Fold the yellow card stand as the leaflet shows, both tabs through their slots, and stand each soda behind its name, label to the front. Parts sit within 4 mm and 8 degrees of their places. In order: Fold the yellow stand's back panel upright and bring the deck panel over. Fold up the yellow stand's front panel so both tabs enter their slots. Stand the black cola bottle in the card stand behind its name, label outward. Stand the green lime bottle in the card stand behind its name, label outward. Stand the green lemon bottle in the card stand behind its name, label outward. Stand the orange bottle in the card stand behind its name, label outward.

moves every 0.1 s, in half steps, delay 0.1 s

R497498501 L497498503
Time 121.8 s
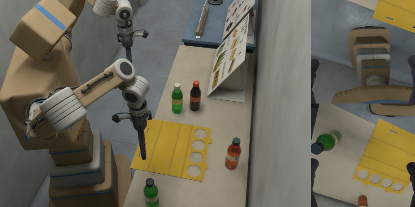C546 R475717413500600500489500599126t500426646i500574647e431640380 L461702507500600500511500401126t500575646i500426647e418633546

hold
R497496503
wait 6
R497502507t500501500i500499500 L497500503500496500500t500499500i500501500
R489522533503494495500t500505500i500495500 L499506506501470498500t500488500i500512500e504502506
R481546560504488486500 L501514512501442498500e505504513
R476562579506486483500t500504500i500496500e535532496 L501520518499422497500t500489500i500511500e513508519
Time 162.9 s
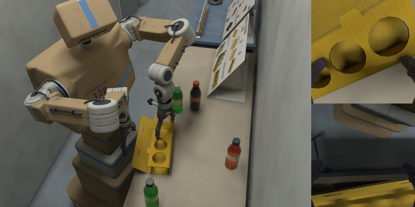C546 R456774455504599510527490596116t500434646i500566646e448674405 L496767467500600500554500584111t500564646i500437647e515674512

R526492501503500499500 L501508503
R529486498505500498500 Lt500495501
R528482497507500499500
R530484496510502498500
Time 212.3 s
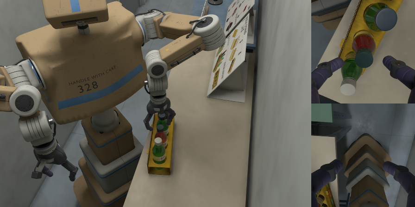C546 R414706372500600500403500524058t500462646i500537647e362619380 L491735446500600499594500535058t500537646i500463647e534640465

L586416520
L604434524e542456605
L610444524e529460604
L613446523e518464599
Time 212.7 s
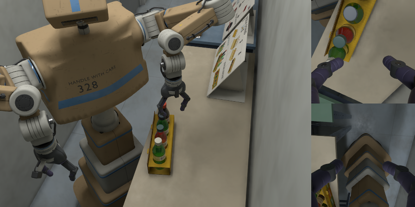C546 R414706372500600500403500524058t500462646i500537647e362619380 L507718449500600499594501535058t500537646i500463647e544629485

L604448524e511476580
L592454521e505486560
L566468515e497488534
L532484508
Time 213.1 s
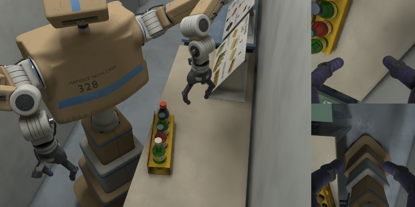C546 R414706373500600500403500524058t500462646i500537647e362619380 L530707453499600499594501535058t500537646i500463647e548624504

hold
hold
hold
hold
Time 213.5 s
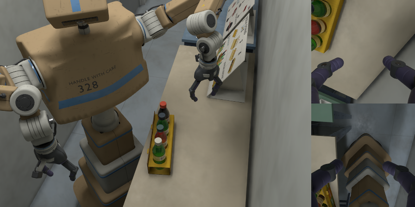C546 R414706372500600500403500524058t500462646i500537647e362620380 L534706454500600499594500535058t500537646i500463647e547623506

hold
L497498501
hold
hold
hold
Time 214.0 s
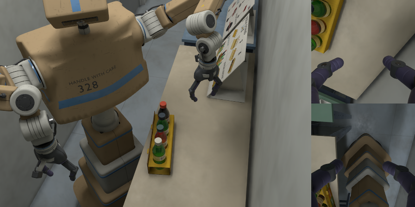C546 R414706372500600500403500524058t500462646i500537647e362619380 L534706454500600500594500535058t500537646i500463647e547623506

hold
hold
hold
hold
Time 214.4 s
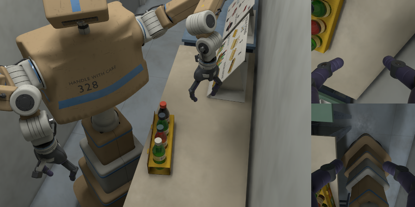C546 R414706372500600500403500524058t500462646i500537647e362620380 L534706454500600500594500535058t500537646i500463647e547623506

hold
hold
hold
hold
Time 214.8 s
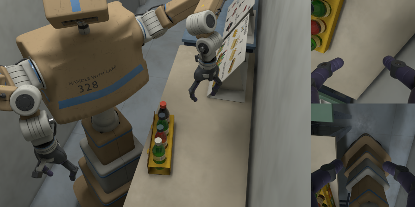C546 R414706372500600500403500524058t500462646i500537647e362620380 L534706454500600500594500535058t500537646i500463647e547623506

done
